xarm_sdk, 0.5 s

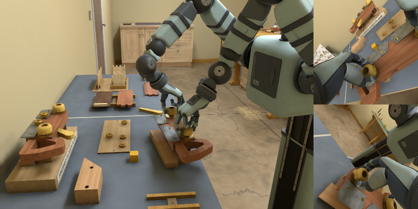R 405 -124 971, 1 0 -100, -100 2 -1, 33, tips 12 17 104, 20 62 105, 5 61 105, -9 34 52. L 403 32 970, 0 -1 -100, -99 -17 0, 33, tips 13 -16 104, 20 -62 106, 5 -62 105, -8 -34 51. Base. Camera 675 746 1357, -22 -90 -37, -97 24 0
right.set_servo_cartesian([405.1, -124.4, 971.1, -179.7, -0.2, -91.1])
right.set_gripper_position(343)
right.move_thumb(11.8, 16.7, 104.3)
right.move_index(20.2, 62.4, 105.4)
right.move_middle(5.4, 61.3, 105.3)
right.move_ring(-8.7, 33.7, 52.4)
left.set_servo_cartesian([403.4, 32.4, 970.2, 179.8, -0.4, -80.3])
left.set_gripper_position(348)
left.move_thumb(13.0, -16.5, 104.3)
left.move_index(19.8, -61.7, 105.5)
left.move_middle(5.0, -62.4, 105.3)
left.move_ring(-8.5, -34.0, 51.5)
base.move(0.0, 0.0, 0.0)

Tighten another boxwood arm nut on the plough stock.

right.set_servo_cartesian([404.9, -125.1, 971.2, -179.6, -0.2, -142.3])
right.set_gripper_position(184)
right.move_thumb(14.3, 28.5, 102.4)
right.move_index(19.1, 55.3, 104.1)
right.move_middle(5.3, 56.1, 103.8)
right.move_ring(-8.7, 34.7, 49.0)
left.set_servo_cartesian([401.9, 31.8, 966.8, 179.8, -0.6, -131.2])
left.set_gripper_position(188)
left.move_thumb(13.9, -33.6, 100.3)
left.move_index(18.8, -53.9, 104.2)
left.move_middle(5.4, -54.4, 103.6)
left.move_ring(-8.5, -34.0, 48.8)
base.move(0.0, -0.1, 0.0)
